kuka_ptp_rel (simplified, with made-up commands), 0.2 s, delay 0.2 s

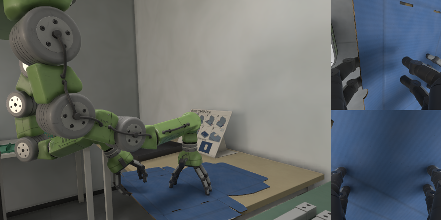R joints -17 10 45 39 143 116 34, 550 -48 17, -1 2 -100, -57 82 2, 126, tips 19 -73 147, 18 76 146, -18 74 147, -18 -73 147. L joints -46 -32 24 118 126 107 8, 352 36 49, 48 -1 -88, 88 -1 48, 57, tips 18 34 147, 18 -40 147, -18 -40 147, -18 34 147. Torso joints 708. Base. Camera 59 -738 388, 49 87 -7, 87 -50 -4

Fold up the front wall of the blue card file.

R: GRIP(117.8)
R: SET_index({index_x 0.0, index_y -1.3, index_z 0.4})
R: SET_middle({middle_x 0.0, middle_y -1.2, middle_z -1.4})
L: PTP_REL {A1 2.50, A2 1.81, A3 1.44, A4 -1.66, A5 0.29, A6 2.45, A7 -3.45}
L: GRIP(43.1)
L: SET_index({index_x 0.0, index_y 2.9, index_z -1.1})
L: SET_middle({middle_x 0.0, middle_y 1.3, middle_z -0.1})
